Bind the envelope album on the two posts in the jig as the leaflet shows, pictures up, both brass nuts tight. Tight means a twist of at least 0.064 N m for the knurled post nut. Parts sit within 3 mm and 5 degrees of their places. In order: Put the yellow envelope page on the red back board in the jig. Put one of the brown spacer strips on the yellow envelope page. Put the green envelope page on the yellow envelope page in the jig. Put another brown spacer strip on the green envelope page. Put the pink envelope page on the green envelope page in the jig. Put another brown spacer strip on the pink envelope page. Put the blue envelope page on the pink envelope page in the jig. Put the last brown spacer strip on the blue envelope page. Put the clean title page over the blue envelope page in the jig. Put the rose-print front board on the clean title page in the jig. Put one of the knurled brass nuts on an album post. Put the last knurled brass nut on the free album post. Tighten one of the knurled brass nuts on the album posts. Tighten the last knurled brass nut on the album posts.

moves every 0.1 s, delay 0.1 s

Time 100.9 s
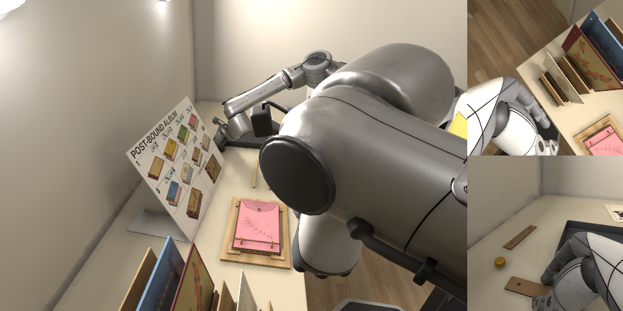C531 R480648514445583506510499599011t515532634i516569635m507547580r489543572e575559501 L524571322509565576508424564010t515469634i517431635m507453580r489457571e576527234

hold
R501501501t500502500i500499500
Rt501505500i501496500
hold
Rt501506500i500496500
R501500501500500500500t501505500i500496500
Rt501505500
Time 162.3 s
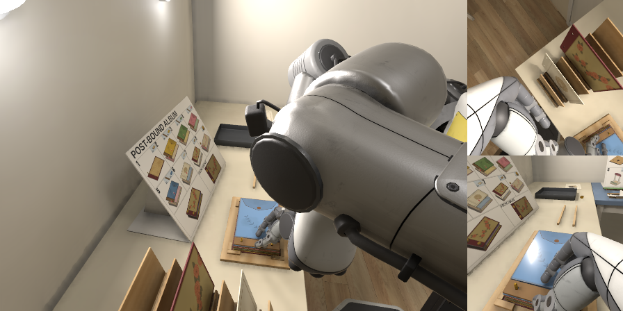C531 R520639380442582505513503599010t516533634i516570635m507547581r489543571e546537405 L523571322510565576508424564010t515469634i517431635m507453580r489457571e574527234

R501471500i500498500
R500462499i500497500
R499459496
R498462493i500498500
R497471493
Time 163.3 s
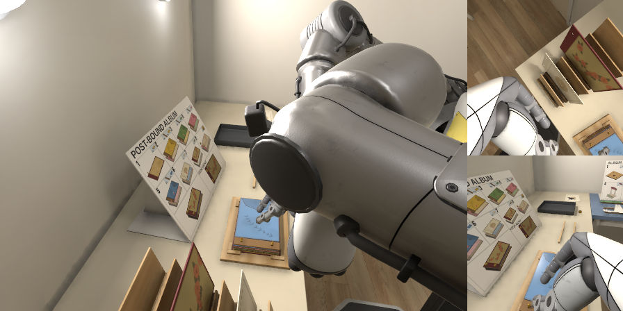C531 R518614376442582505513503599009t516533634i516569636m507547580r489543571e551519410 L523571322510565576508424564010t515469634i517431635m507453580r489457571e574527234

Rt500499500i500502500
Rt498490502i500513502m499501512
Rt496475502i503528502m498514535
Rt494465500i507536500m498544550
Rt495468497i507529497m499556540
Ri506516497m502550519
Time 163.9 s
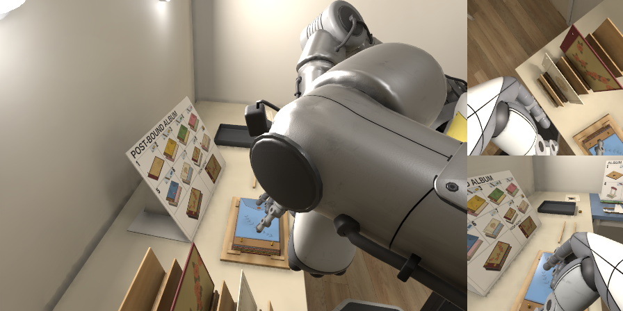C531 R518614376442582505513503599053t512510637i519596638m505561617r489543571e551520409 L523571322510565576508424564010t515469634i517431635m507453580r489457571e574527234

Rm502528503
Ri502504499
hold
R500499501499497501500t501505501i501497501m500496500
R499499501497492502500t501508501i500494501m500492500
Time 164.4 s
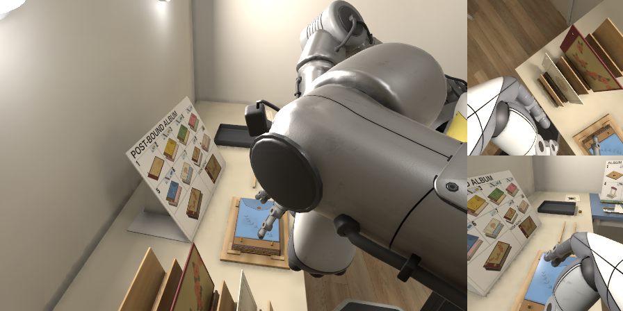C531 R518614376442581505513503599104t509491633i525612635m507612635r489543571e551520409 L523571322510565576508424564010t515469634i517431635m507453580r489457571e574527234

R498499502495488503500t502511500i500491500m500489500
R496499503493485504500t502510500i500491500m500489500e504488515
R496499502493484505500t502509500i500491499m500489500e503490517
R497498501493484505500t501509500i500491500m500489500e502493519
R497499500493484504500t502510500i500490500m500489500
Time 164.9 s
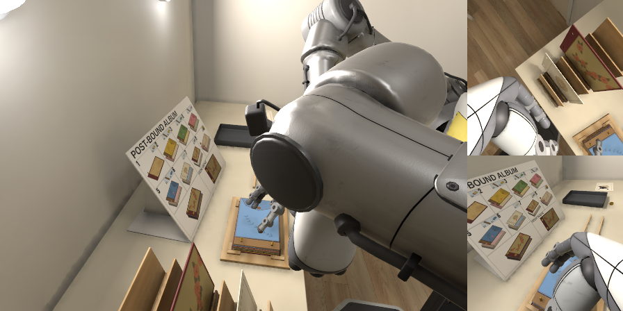C531 R516614375438576481487514598075t511506634i525598636m507596635r489543571e553515416 L523571322510565576508424564010t515469634i517431635m507453580r489457571e574527234

R497499498493484504500t502510500i500490500m500489500
R498499496493484505500t502510500i500489500m500489500
R499499495493484505500t502509500i500489500m500489500
R499500494493484505500t501509500i500489500m500489500
R498500493493484505500t501509500i500489500m500489500
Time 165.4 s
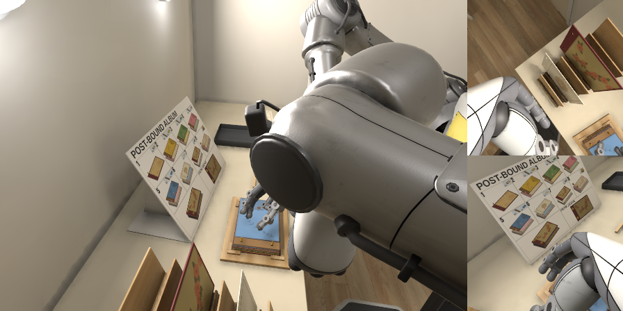C531 R514614372443567452456524587043t514521634i526581636m507578636r489543571e554513427 L523571322510565576508424564010t515469634i517431635m507453580r489457571e574527234

R498500493493484505500t501509500i500489500
R498500493493484505500t502510500i500494500m500495500e498507519
R498500492493484505500t500503500i500494500m500496500e498507519
R498501490493483504500t500503500
R497502488493484504500t500500499
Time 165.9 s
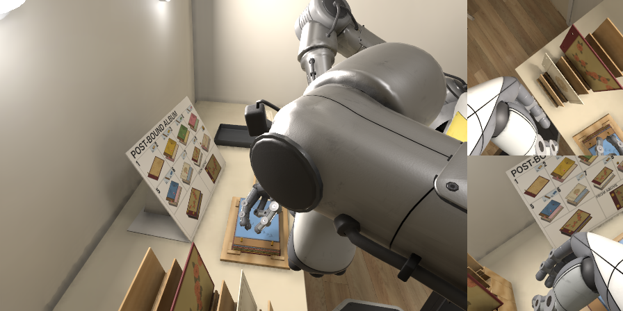C531 R513614366456555428430529565019t516532634i526568636m507567636r489543571e553515437 L523571322510565576508424564010t515469634i517431635m507453580r489457571e574527234

R497502485493484505500t500506499i500497499m500497499r500500498
R496504478494486505500t500502501i500499500m501500500r499500500
R495508469496491503500t500501500i500499499m500499499r500500501e489520488
R495510466497495502500t500499500i500501500m500501500r500500501e489517476
R497508471m500501500e491514477
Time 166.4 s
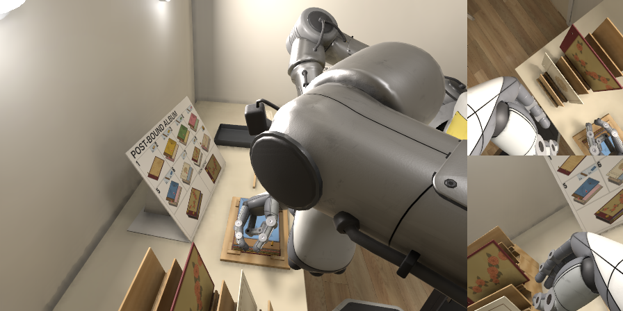C531 R511617352472545415415529543014t516535634i526565635m507565635r489543571e549525441 L523571323510565576508424564010t515469634i517431635m507453580r489457571e574527234

R499504482
R500501494
R501500500500500500500 L502499502
hold
hold
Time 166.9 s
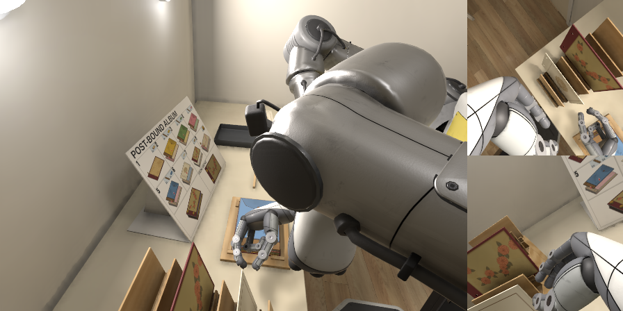C531 R510619345473544414414529542015t516535634i526566635m507566635r489543571e547528434 L523571322510565576508424564010t515469634i517431635m507453580r489457571e574527234

hold
hold
R500498501
hold
hold
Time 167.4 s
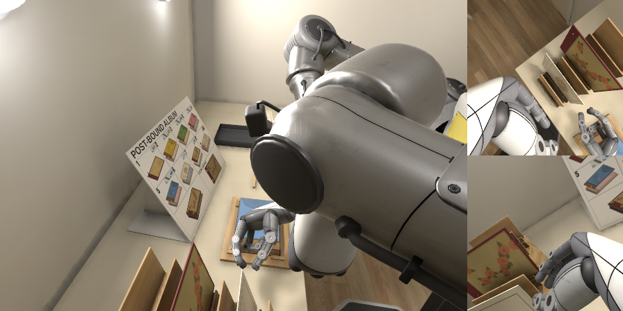C531 R510619345473544414414529542015t516535634i526566635m507566635r489543571e547528434 L523571322510565576508424564010t515469634i517431635m507453580r489457571e575527234

hold
R501499500e497511508
Re495525524
Re494539534
Re495546534
Re498547533
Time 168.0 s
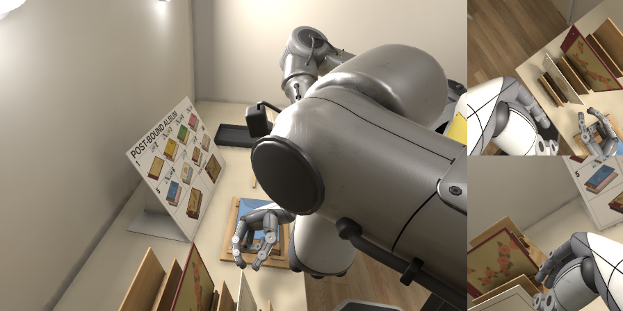C531 R510619345473544415414529542015t516535634i526566635m507566635r489543571e545537443 L523571322510565576508424564010t515469634i517431635m507453580r489457571e574527234

Re501551531
Re502553525
Re505553523
Re508556519
Re510557515
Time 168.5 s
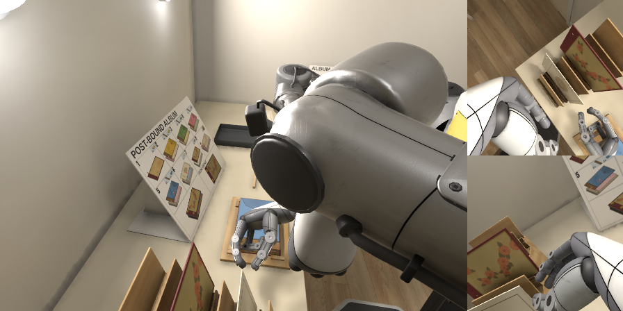C531 R510618345473545415414529542015t516535634i526566635m507566635r489543571e545563458 L523571322510565576508424564010t515469634i517431635m507453580r489457571e575527234

Re513558510
Re513552505
hold
Re503511500
hold
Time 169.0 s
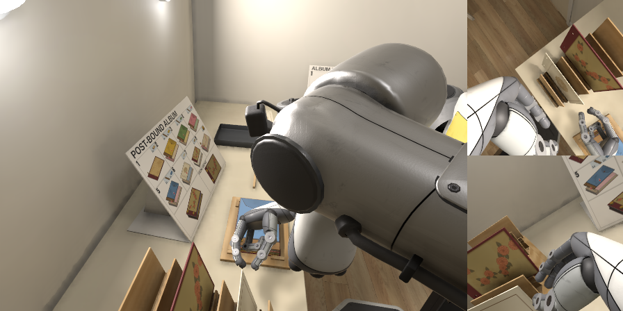C531 R510619345473544415414529542015t516535634i526566635m507566635r489543571e551588463 L523571322510565576508424564010t515469634i517431635m507453580r489457571e575527234

hold
hold
R500499494
R499499487
R499499483
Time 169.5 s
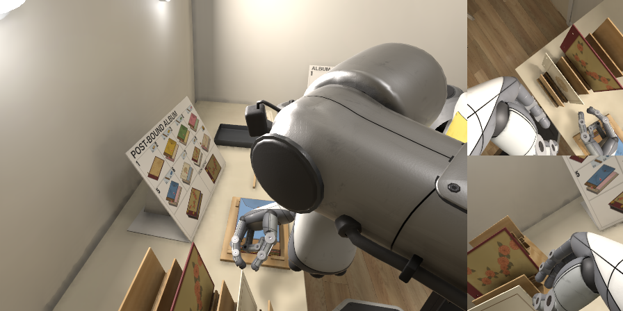C531 R510619344473544414414529542015t516535634i526566635m507566635r489543571e551589462 L523571322510565576508424564010t515469634i517431635m507453580r489457571e575527234

R499499483
R500499484
R499500487499499500500i500499500m500499500
R499500493498494500500t501503500i500495500m500495500
R498500501497490500500
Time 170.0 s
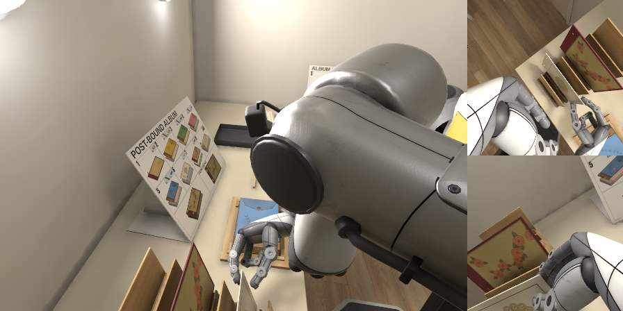C531 R509619335474543414414529541015t516535634i526566635m507566635r489543571e548590453 L523571322510565576508424564010t515469634i517431635m507453580r489457571e575527234

R497500505496488501500i500495500m500495500
R497500505495488501500t500503501i500495500m500495500
R499500504497492500500i500495500m500495500
Rt501504500i500495500m500495500
Rt501506500
